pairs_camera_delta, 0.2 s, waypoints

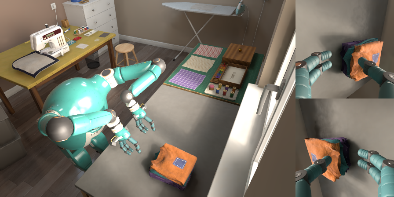R -71 274 1121, 52 80 29, -69 20 70, 52, tips 0 -35 146, 12 34 147, -12 34 147. L 9 178 1235, 53 81 27, 66 -18 -73, 52, tips 0 35 145, 12 -34 147, -12 -34 147. Base. Camera 1066, -5 -78 -62

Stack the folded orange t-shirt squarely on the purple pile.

R: position x=+0 y=+0 z=+0 rotation rx=-0.1 ry=+0.1 rz=+0.0 grip=+1 thumb thumb_x=+0 thumb_y=+0 thumb_z=+0 index index_x=+0 index_y=+0 index_z=+0 middle middle_x=+0 middle_y=-1 middle_z=+0 | L: position x=+1 y=+0 z=+0 grip=+1 thumb thumb_x=+0 thumb_y=-1 thumb_z=+0 index index_x=+0 index_y=+0 index_z=+0 middle middle_x=+0 middle_y=+0 middle_z=+0 | base forward=+0 left=+0 turn_left=+0.0
